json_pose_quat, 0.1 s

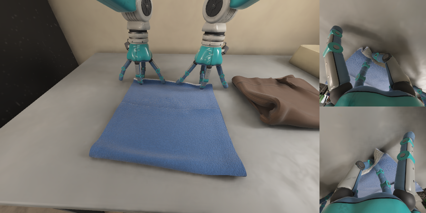R 523 -150 814, -13 2 -99, -98 13 13, 1, tips 0 -5 124, 83 0 119, 0 10 124, -83 0 118. L 551 68 814, -14 2 -99, 98 -15 -14, 1, tips 0 6 123, 82 0 118, 0 -8 124, -82 0 119. Base. Head 0 43. Camera 159 0 1046, 73 0 -68, 0 -100 0
{"right": {"position": [0.523, -0.150, 0.814], "rotation": [0.041, 0.658, -0.750, -0.051], "gripper": 0.001, "thumb": [0.000, -0.005, 0.124], "index": [0.083, 0.000, 0.119], "middle": [0.000, 0.010, 0.124], "ring": [-0.083, 0.000, 0.118]}, "left": {"position": [0.551, 0.068, 0.814], "rotation": [0.052, -0.756, -0.651, 0.045], "gripper": 0.001, "thumb": [0.000, 0.006, 0.123], "index": [0.082, 0.000, 0.118], "middle": [0.000, -0.008, 0.124], "ring": [-0.082, 0.000, 0.119]}, "base": [0.000, 0.000, 0.000], "head": [0.000, 0.750]}

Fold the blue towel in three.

{"right": {"position": [0.517, -0.150, 0.819], "rotation": [0.042, 0.658, -0.750, -0.051], "gripper": 0.000, "thumb": [0.000, 0.023, 0.102], "index": [0.085, 0.000, 0.117], "middle": [0.000, -0.027, 0.092], "ring": [-0.085, 0.000, 0.117]}, "left": {"position": [0.547, 0.069, 0.819], "rotation": [0.053, -0.756, -0.650, 0.045], "gripper": 0.000, "thumb": [0.000, -0.020, 0.104], "index": [0.078, 0.000, 0.120], "middle": [0.000, 0.028, 0.092], "ring": [-0.077, 0.000, 0.122]}, "base": [0.000, 0.000, -0.001]}
